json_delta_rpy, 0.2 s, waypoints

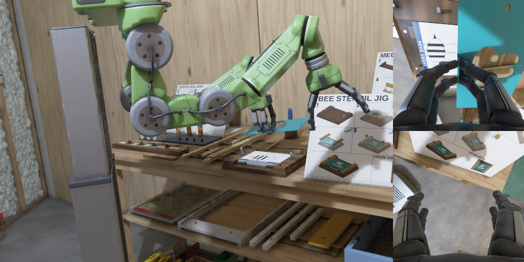R 580 -197 247, 34 0 -94, 83 -47 30, 126, tips 18 -74 147, 18 74 147, -18 74 147, -18 -74 147. L 523 233 135, 20 1 -98, 71 69 16, 0, tips 18 6 146, 18 -7 146, -18 -7 145, -18 6 145. Base. Camera 33 -1184 461, 14 97 -20, 98 -17 -10

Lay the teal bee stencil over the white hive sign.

{"right": {"position": {"x": 0.0, "y": 0.0, "z": -0.1}, "rotation": {"roll": -0.1, "pitch": -0.1, "yaw": 0.0}, "thumb": {"thumb_x": 0.0, "thumb_y": 0.1, "thumb_z": 0.0}, "index": {"index_x": 0.0, "index_y": -0.1, "index_z": 0.1}, "middle": {"middle_x": 0.0, "middle_y": -0.1, "middle_z": 0.1}, "ring": {"ring_x": 0.0, "ring_y": 0.2, "ring_z": 0.1}}, "left": {"position": {"x": -39.9, "y": -38.4, "z": -13.8}, "rotation": {"roll": -0.8, "pitch": 4.6, "yaw": -1.5}, "thumb": {"thumb_x": 0.0, "thumb_y": -28.6, "thumb_z": -18.6}, "index": {"index_x": 0.0, "index_y": 40.5, "index_z": -29.7}, "middle": {"middle_x": 0.0, "middle_y": 38.5, "middle_z": -28.5}, "ring": {"ring_x": 0.0, "ring_y": -38.4, "ring_z": -28.8}}}
